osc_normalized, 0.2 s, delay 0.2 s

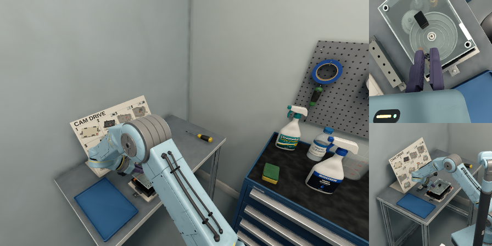R 583 141 100, 6 -67 -74, -100 -10 0, 10. Base. Camera 23 151 682, 79 -31 -53, -37 -93 0

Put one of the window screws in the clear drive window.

[-0.154, -0.024, 0.004, -0.344, -0.066, 0.064, 0.99, 0.000, 0.000, 0.000]
